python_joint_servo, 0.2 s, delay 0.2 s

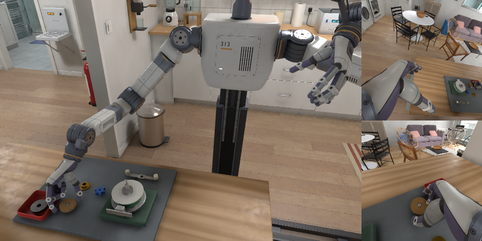R joints 24 38 -5 73 34 -48 51, 674 -473 34, 41 38 -83, 70 -71 2, 40, tips 15 9 125, 15 85 125, 6 44 74, -10 40 66, -21 40 59. L joints 68 57 -27 126 81 -89 96, 478 176 425, 10 -73 -67, -94 -30 18, 96, tips 15 12 123, 21 -106 124, 4 -106 125, -13 -107 122, -28 -104 102. Torso joints 778. Base. Camera 1140 15 702, -82 -20 -54, -22 97 -1
right.servo_j([0.413, 0.660, -0.080, 1.277, 0.592, -0.840, 0.891])
right.gripper.move(0.040)
right.move_thumb(0.015, 0.009, 0.125)
right.move_index(0.015, 0.085, 0.125)
right.move_middle(0.006, 0.044, 0.074)
right.move_ring(-0.010, 0.040, 0.066)
right.move_little(-0.021, 0.040, 0.059)
left.servo_j([1.187, 0.996, -0.464, 2.193, 1.419, -1.560, 1.679])
left.gripper.move(0.096)
left.move_thumb(0.015, 0.012, 0.123)
left.move_index(0.021, -0.106, 0.124)
left.move_middle(0.004, -0.106, 0.125)
left.move_ring(-0.013, -0.107, 0.122)
left.move_little(-0.028, -0.104, 0.102)
torso.move(0.778)
base.move(0.000, 0.000, 0.000)

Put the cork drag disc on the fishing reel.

right.gripper.move(0.024)
right.move_thumb(0.015, 0.020, 0.125)
right.move_index(0.015, 0.072, 0.125)
right.move_middle(0.006, 0.043, 0.074)
